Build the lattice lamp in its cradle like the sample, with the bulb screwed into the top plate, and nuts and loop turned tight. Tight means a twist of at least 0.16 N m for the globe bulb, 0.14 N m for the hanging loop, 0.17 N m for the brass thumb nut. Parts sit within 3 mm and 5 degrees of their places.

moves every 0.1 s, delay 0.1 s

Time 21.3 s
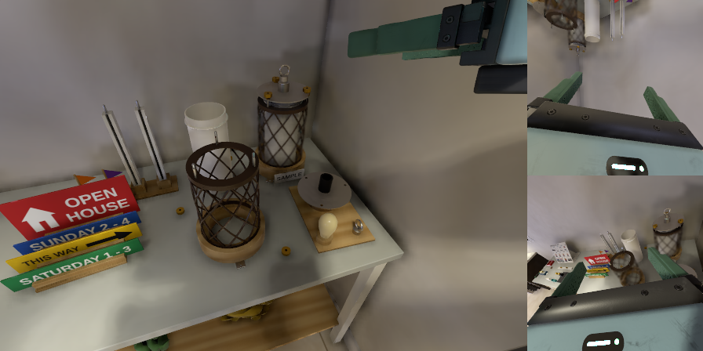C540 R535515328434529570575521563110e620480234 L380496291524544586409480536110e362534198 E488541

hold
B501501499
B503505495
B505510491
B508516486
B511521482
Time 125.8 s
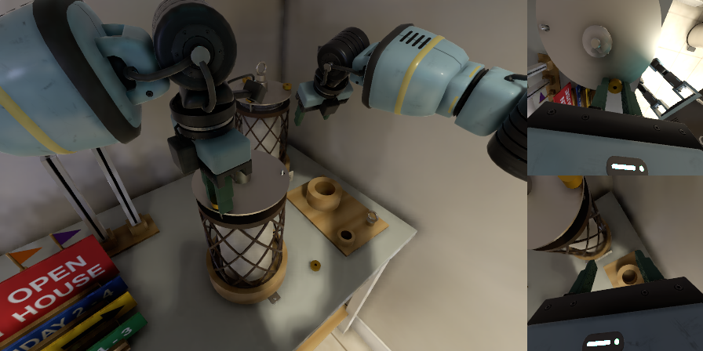C540 R536579406491587549595493529068e587536317 L487567321500600501560501420024e419529289 E488541

hold
L500500499500500500513
hold
hold
hold
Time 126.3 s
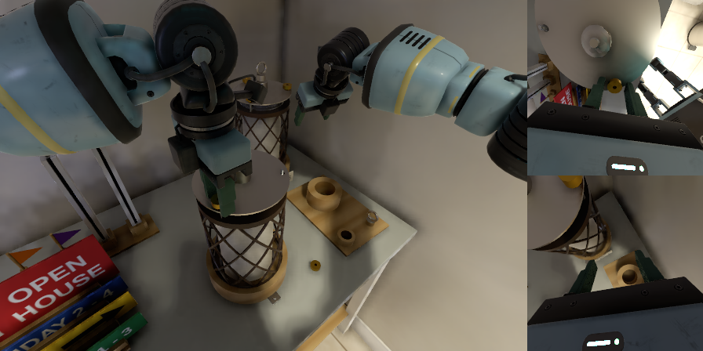C540 R536579406491587549595493529068e587536317 L487567321500600501560501420037e419529289 E488541

R500501499500500500474 L500499500
R500503495500498500500 L500493500
R501506491500496498500 L500486500500499500500
R501508488500493496500 L500482500500498500500
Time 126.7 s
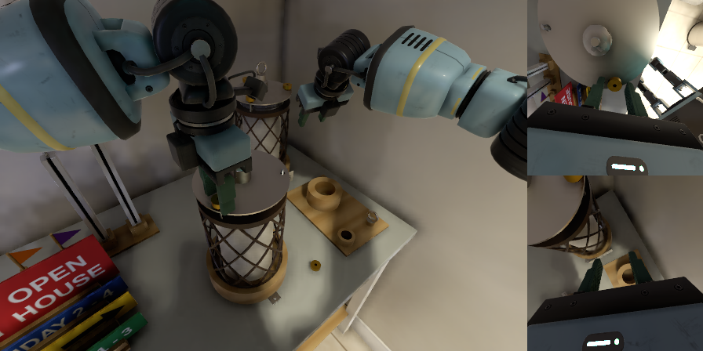C540 R536580404491587549595493531042e588536317 L487565320500600501560501420037e419528289 E488541

R501510486499489494500 L499482500501496500500
R502510486499486493500 L497484500502492500500
R501509486499484492500 L496487500502488500500
R502508485499483492500 L494489499503484500500e493479492
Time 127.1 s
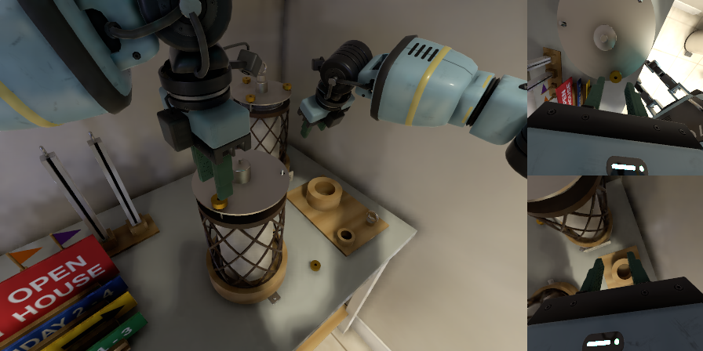C540 R536584398490588547587484548042e593537316 L486557320500600503568502426037e420524288 E488541

R502508485498482492500 L493489498504482500500e490478490
R503507485499483492500 L491489498504482499500
R503507485499483493500 L490492498504482499500
R503509484499483493500 L489494498504481499500
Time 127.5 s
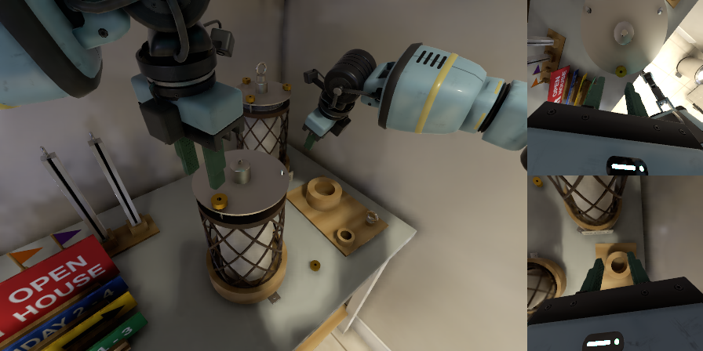C540 R537588392490590543569475568042e597538314 L483553320500600508585505447037e416517285 E488541

R503508483499483493500 L488493498504481498500e488490491
R503508482499482493500 L488494497504482498500
R503508482499482493500e511498495 L487495496504482498500
R503507482499483493500 L487496496504481497500
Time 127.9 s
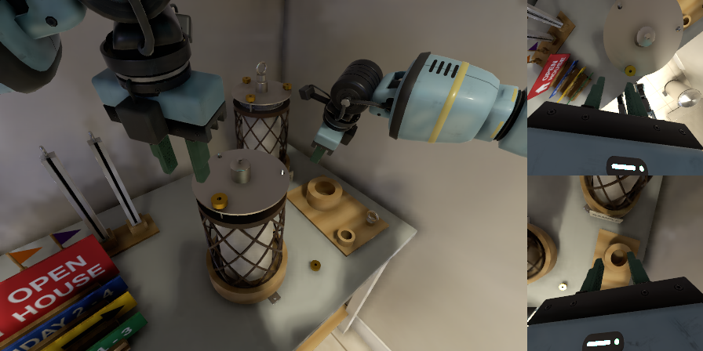C540 R539591384489592538544470584042e602538312 L478550318499599515596505474037e411514281 E488541

R504508481499483493500 L487497497504481497500
R503508481499483494500 L487496497504482497500
R504509480499483494500 L486497496504482497500
R503509479499482494500 L486498496504482497500
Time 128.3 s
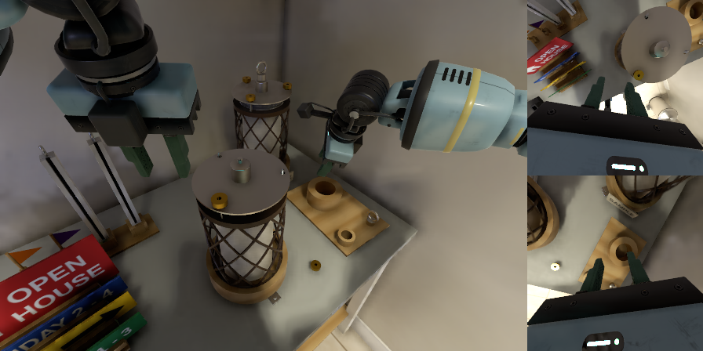C540 R540595376489593534518468593042e607538310 L472548317499598520600501502037e405512277 E488541

R503509479499482494500 L486498497504482496500
R503510479498482494500 L486498497504482496500
R503510478498482494500 L486499496504482496500e485496487
R503510478498483494500 L486499496504482495500
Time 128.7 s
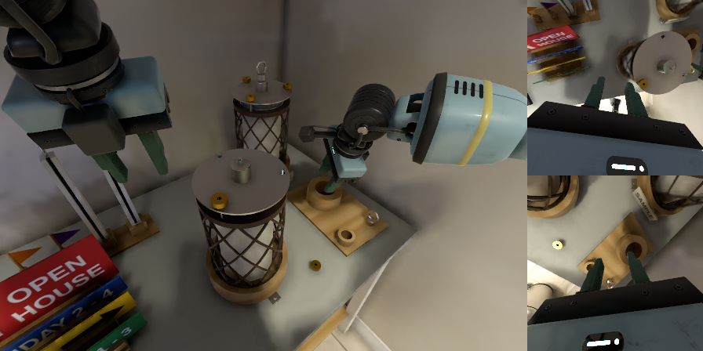C540 R541599366489595529489469594042e611539307 L466547315498596526595494529037e398512273 E488541

R502510477498483494500 L486498496504482495500
R501511476497482495500 L486498496504482495500
R501512476497482495500e504499497 L486499496505483495500
R501513476497482495500 L486499497505483494500
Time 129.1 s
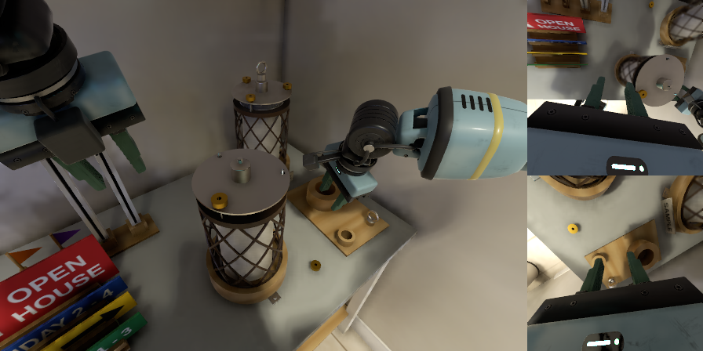C540 R542604356490597523461475588042e614540305 L459547313498595532583484554037e392511267 E488541

R499513476497482495500 L486499496504482494500
R498516476496483494500 L486499496504482494500
R497516477496483495500 L486498497504483494500
R495518477495483495500 L485499496504483493500
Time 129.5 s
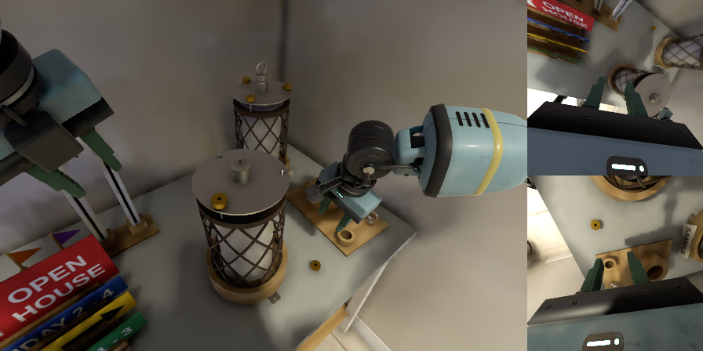C540 R541610346493598516437483576042e614541305 L453547312497592538564473572037e387512262 E488541

R494520479494483495500 L486499496505483493500
R491522483493483495500 L486498496505483493500
R489523488493484496500 L486498496504483492500
R490523493494487497500 L486498497504484492500e489501484
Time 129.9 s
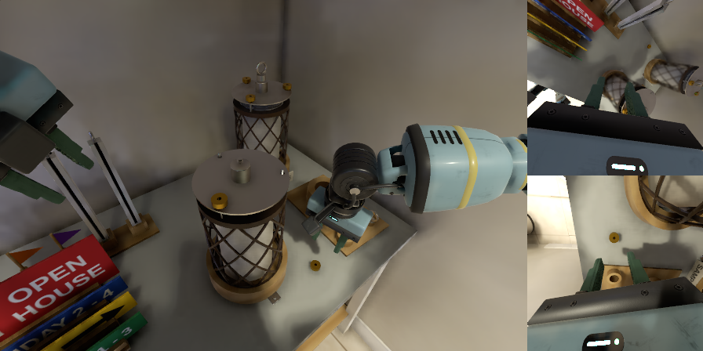C540 R538620337497600505418495557042e610544308 L447546310497590543539461583037e381513256 E488541

R492521497496491498500e484507508 L486497497504484492500
R496518499498495499500e489505505 L487497496504485492500
R499514500 L487496496504487493500
R500510500 L487497496503491496500
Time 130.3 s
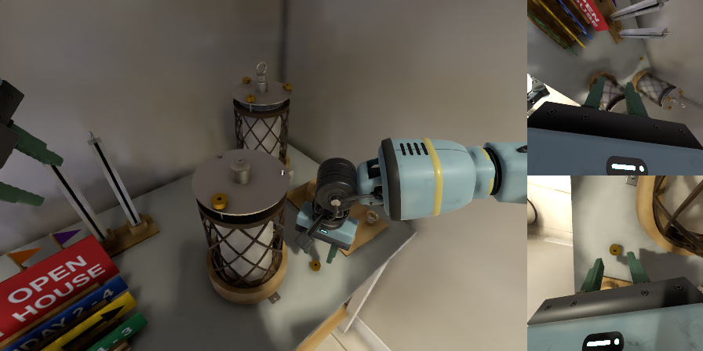C540 R535628336500600500412500547042e604547311 L441545309497588548514452587037e376514250 E488541

R500502501500500500500 L489497497501495498500
L494499498500498499500
hold
L500500500
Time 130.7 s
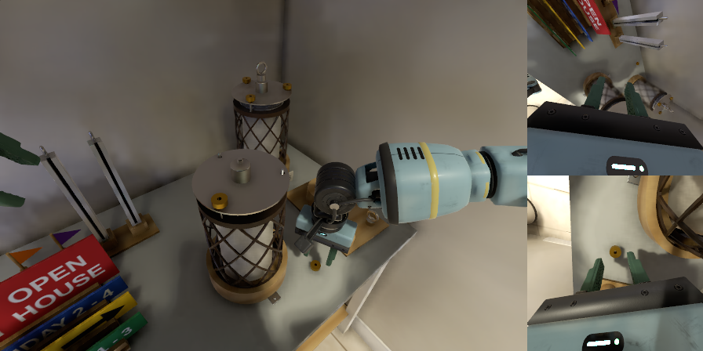C540 R535630336500600500412500547042e604549311 L437544307497587550506451587037e373516245 E488541

R500500500
R500501500
R499505500
R499510500
R500518499
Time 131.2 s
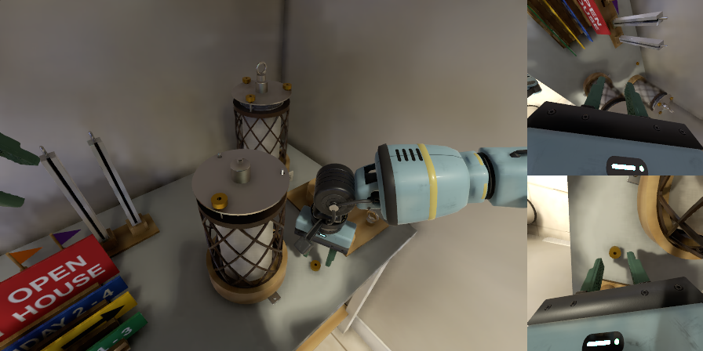C540 R535631336500600500412500547042e603549311 L437544307497587550506451587037e373516245 E488541

R500523499
R500520500
R500513500
R499506500
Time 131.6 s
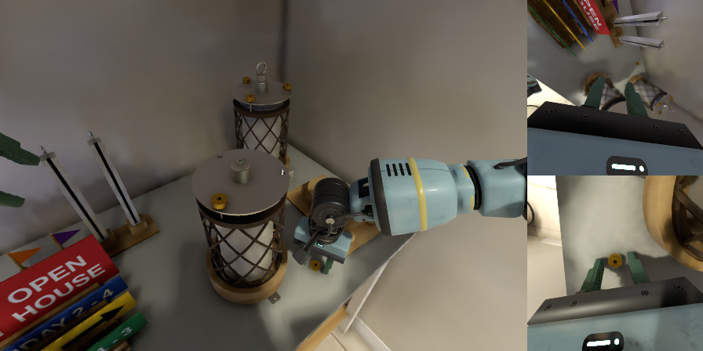C540 R535640336500600500412500547042e602553312 L437544307497587550506451587037e373516245 E488541

hold
hold
R501500500500500500472
hold
hold
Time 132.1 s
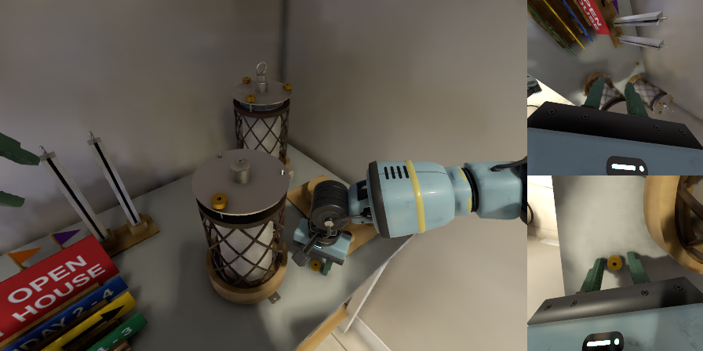C540 R535641336500600500412500547042e601554312 L437544307497587550506451587037e373516245 E488541

hold
hold
hold
R500493500
R500484500
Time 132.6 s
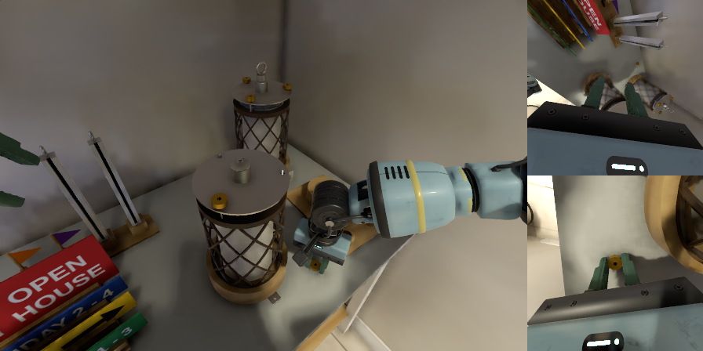C540 R535641336500600500412500547024e601554312 L437544307497587550506451587037e373516245 E488541

R500470499501497499500
R502458498501494499500e507476499
R505450496501489498500
R508448494502484497500
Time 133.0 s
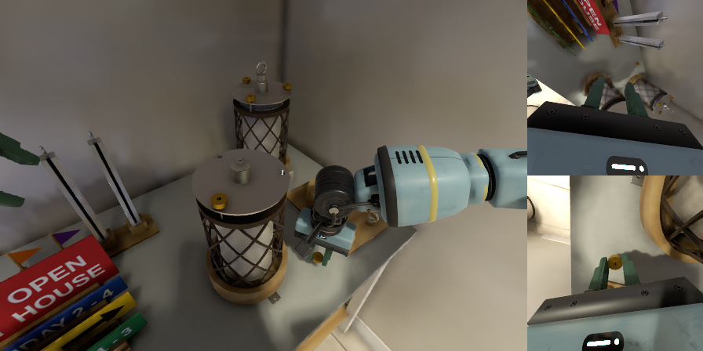C540 R536625335501600501409500541024e605544310 L437544307497587550506451587037e373516245 E488541

R510448494502483496500
R511447494502484495500
R510447496502484494500e507471493
R509447498502485494500e505471493
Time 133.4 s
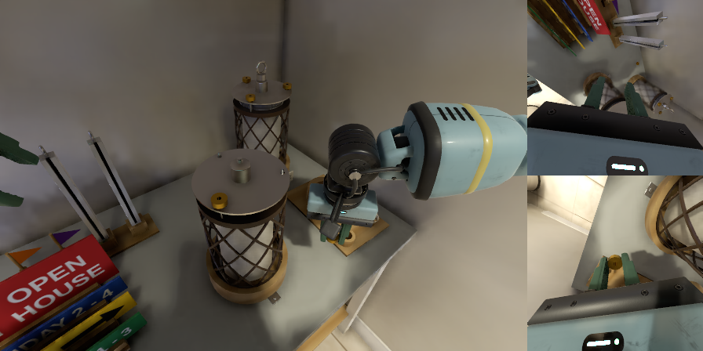C540 R539604333505600505402504520024e609536308 L437543307497587550506451587037e373516245 E488541

R507446501501486495500e501474494
R504446502501487496500e500476495
R500446505500487497500e494475496
R496447507500488497500
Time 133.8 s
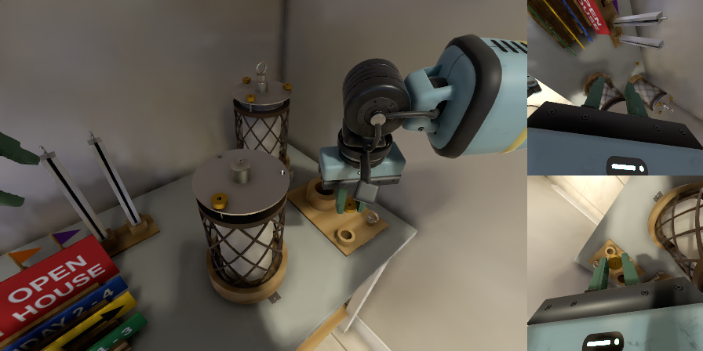C540 R542578333511599510401512496024e610522305 L437544308497587550506450587037e373516246 E488541

R489449510499488497500
R482451513499488498500
R473460515498489500500
R464470516497490501500
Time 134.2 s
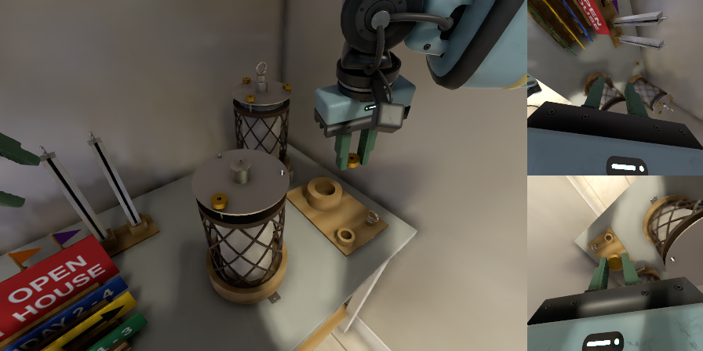C540 R538558337513599510403515480024e603515306 L437544308497587550506451587037e373516245 E488541

R456484517497490502500e458490511
R450496517496490503500e454495511
R449506515496490503500
R449514513497491504500
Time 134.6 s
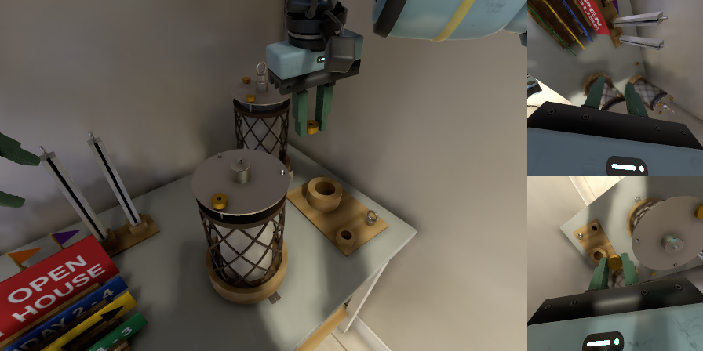C540 R520550344509599506407510464024e585510311 L437544307497587550506451587037e373516245 E488541

R449519512497492504500
R450521511497492504500
R453519510498493503500 L500500500
R458514509499494503500
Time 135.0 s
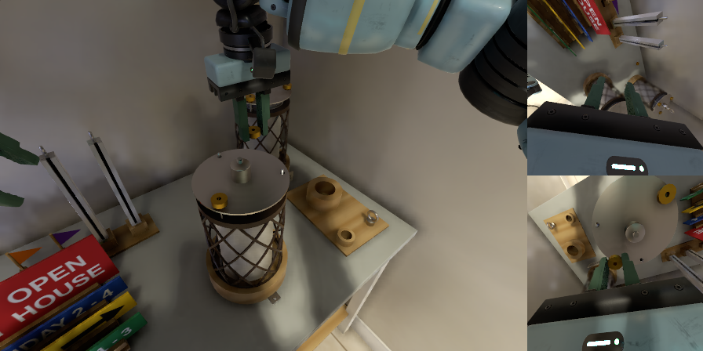C540 R497557349503600501412503452024e564515315 L437544307496587550506451587037e373516245 E488541

R470504506
R483497504500499501500
R493496502
hold
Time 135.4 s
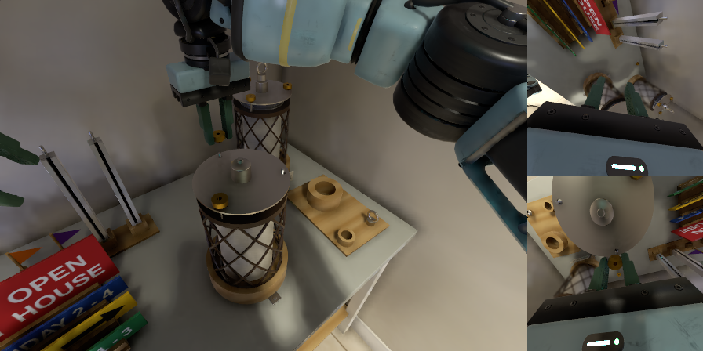C540 R484559352500600500415500447024e549518314 L437544307497587550506451587037e374516245 E488541

hold
R501502500500498500500
R501504499500495500500
R501506498500491500500
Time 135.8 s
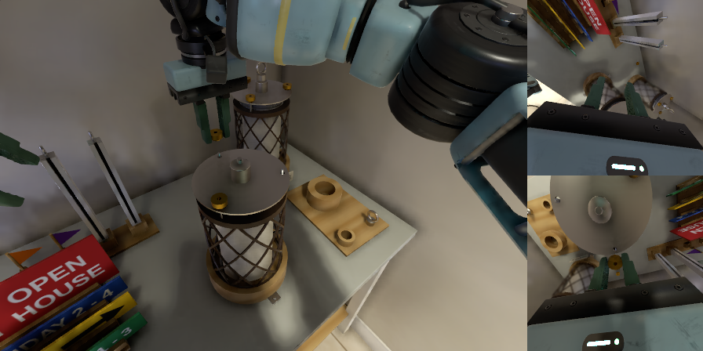C540 R483559352500600500416500446024e549519314 L437544307497587550506451587037e373516245 E488541

R501508498500487500500
R501509498500487500500
R501508498500489500500
R500506499500492500500
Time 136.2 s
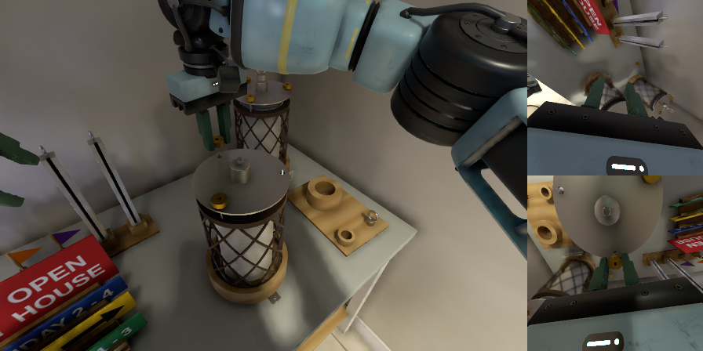C540 R484562351500600500426500432024e550520315 L437544307497587550506451587037e373516245 E488541

R500505500500496500500
R500506500
R500507500
R500506500
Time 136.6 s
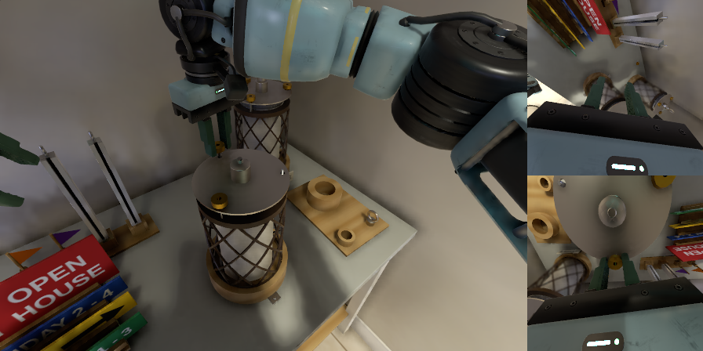C540 R484565351500600500432500427024e551522315 L437544307497587550506451587037e373516245 E488541

R500504500500504500500
R500502500500523500500e501497499
R500502500500543500500
R500502500500553500500
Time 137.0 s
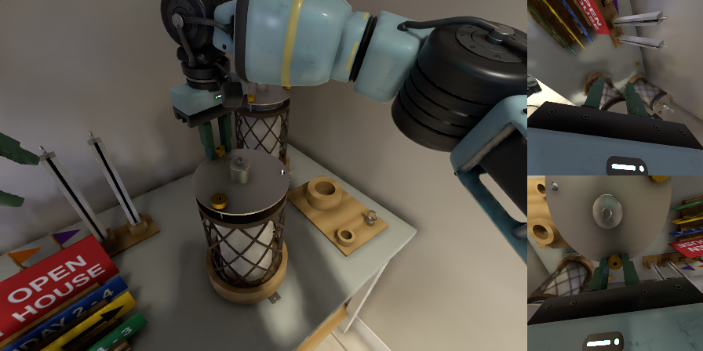C540 R484567351500600500422500438024e551522316 L437544307497587550506451587037e373516245 E488541

R501502500500555500500
R501502500500555500500e501493499
R501502500500555499500
R501502500500555499500
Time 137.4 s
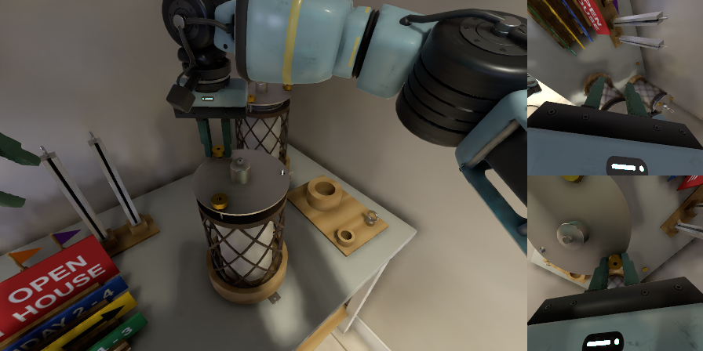C540 R484567351499600500401499514024e552520315 L437544307497587550506451587037e373516245 E488541

R501502500500555499500
R501502500500555499500
R501502500500555500500
R501502500500555500500
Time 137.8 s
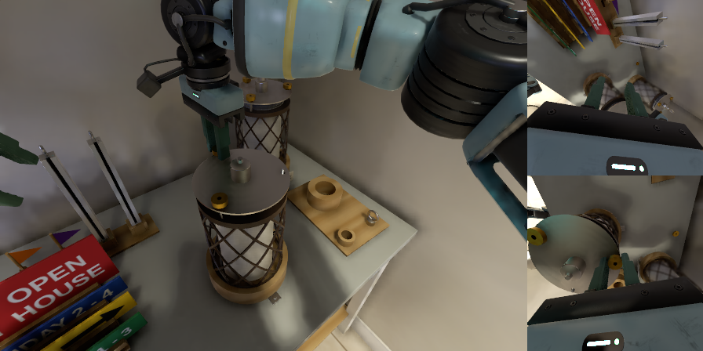C540 R484566351500600500444500583024e551517314 L437543307497587550506451587037e373515245 E488541

R502502499499554499500e500493497
R502502499499555499500
R502502499500555499500
R501502499500555499500
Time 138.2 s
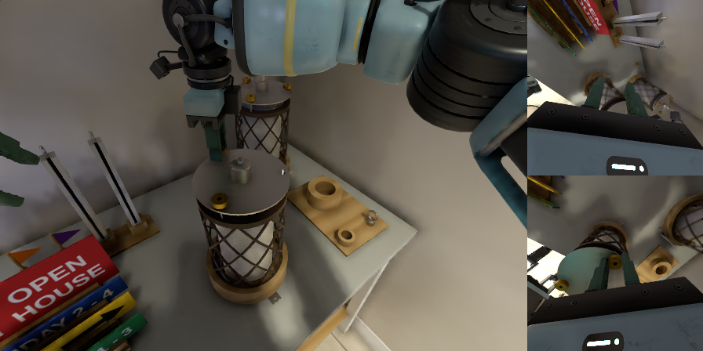C540 R484567351499600500524500597024e552515313 L437544307497587550506451587037e374516245 E488541

R501502499500555499500
R500502500500555499500e497491495
R501501500499555499500
R501501500500555499500
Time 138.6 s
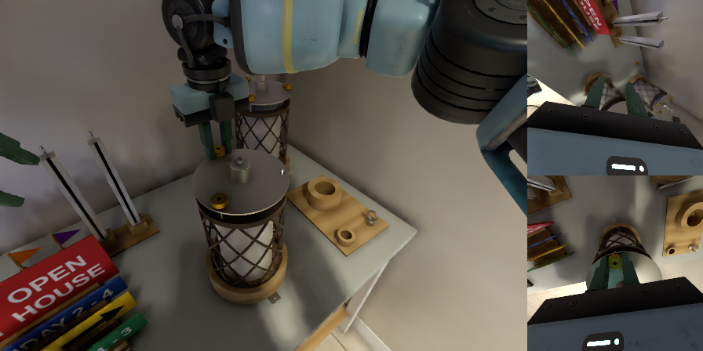C540 R484567351500600501588500548023e550512312 L437544307497587550506451587037e373516245 E488541

R501501500500555499500
R501501500500555499500
R501501500500555499500
R501501500500555499500
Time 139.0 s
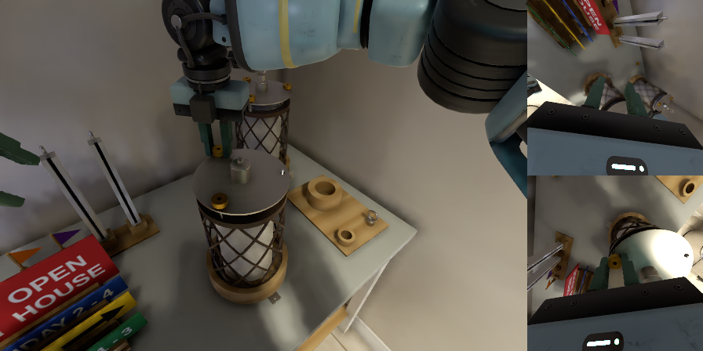C540 R484567351500600501595501467023e549509310 L437544307497587550506451587037e373516245 E488541

R502501500499555499500e494490493
R502501499499555499500
R502501499500553499500
R502501499500543499500
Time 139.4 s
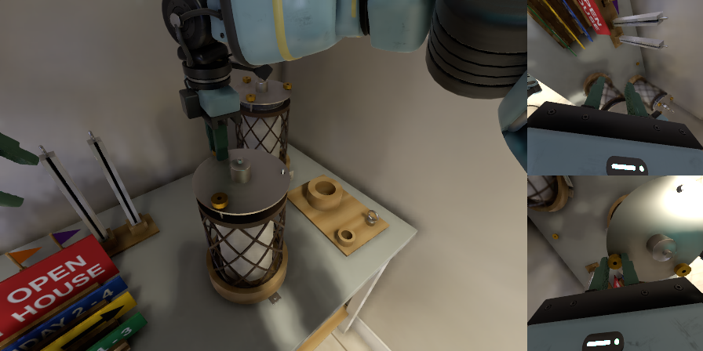C540 R484566351499600500539501408023e548505308 L437543307497587550506451587037e374516245 E488541

R502501499499531499500
R502501499499517499500
hold
hold
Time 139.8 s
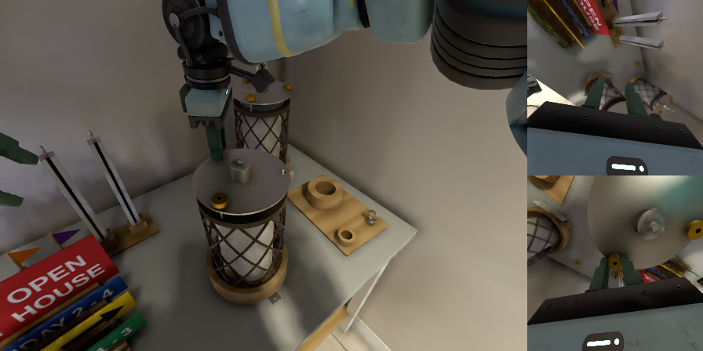C540 R484567351499600501492500400023e546503306 L437543307497587550506451587037e374515245 E488541

R502501499499477499511
R501501499499454499500
R501501499500445499500
R501501499500443500500
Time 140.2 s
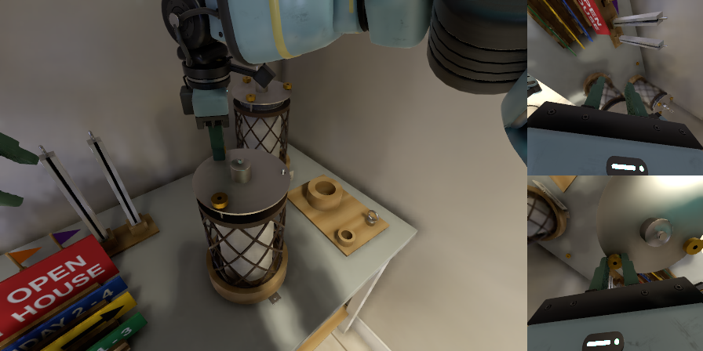C540 R484567351500600500533500406023e547505308 L437543307497587550506451587037e373515245 E488541

R501501499499443500500
R500500499499444500500
R500499500500445500500e503505503
R500500500500445501500
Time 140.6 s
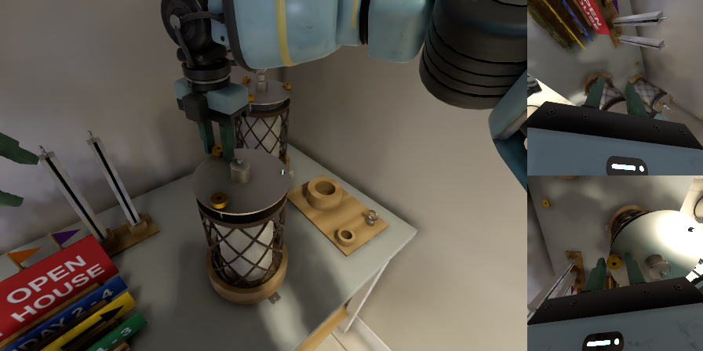C540 R484567351500600500589500454034e549508310 L437543307497587550506451587037e373515245 E488541

R500499500500445501500
R500500500500446500500
R500500500500446500500
R500500500500445500500
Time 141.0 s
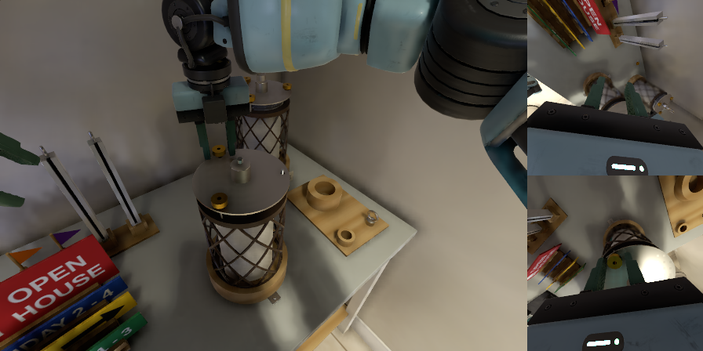C540 R484567351500600500594500534034e550512312 L437544307497587550506451587037e373516245 E488541

R500500500500445501500
R500499500499445501500e499503502
R500500500499445500500
R499500500500445500500
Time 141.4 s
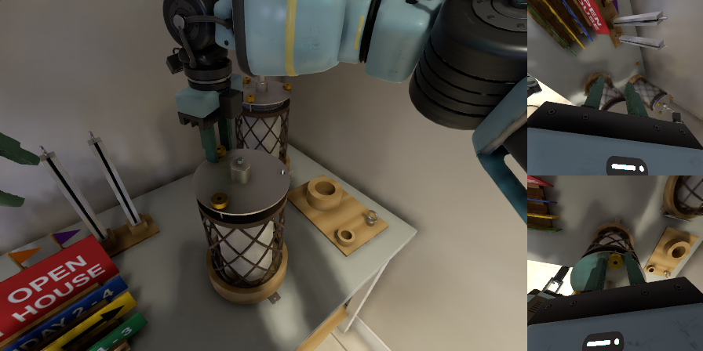C540 R484567351500600500538500592034e551515313 L437544307497587550506451587037e373516245 E488541

R499500500500445500500
R500499500500446501500
R500500500500446501500
R500500500500445500500
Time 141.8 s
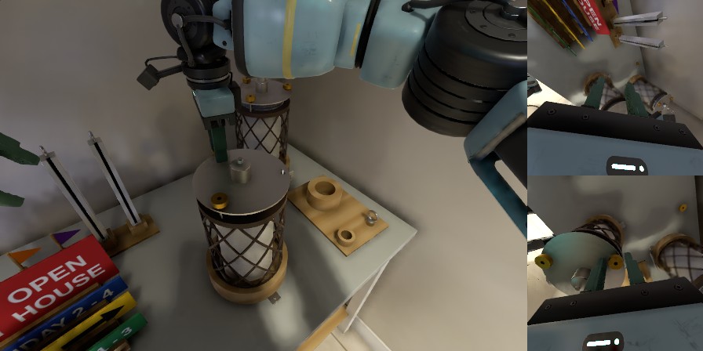C540 R484567351500600500457500590034e552517314 L437544307497587550506451587037e373516245 E488541

R500500500500445500500
R500500500500445500500
R500500500500445500500e499503501
R500500500500445500500
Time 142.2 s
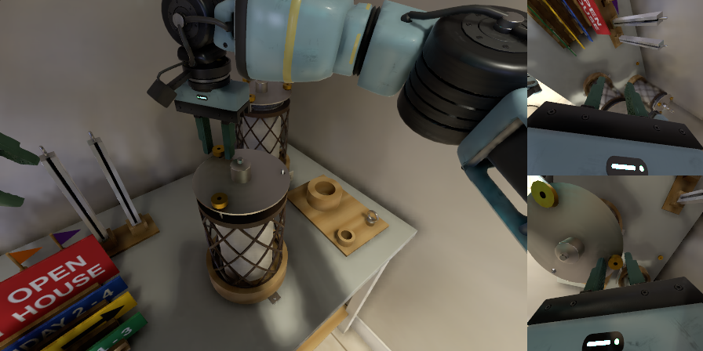C540 R484567351500600500404500529034e552520315 L437544307497587550506451587037e373516245 E488541

R500500500499445500500
R500501500499447500500
R500500500500457500500
R500500500500473500480
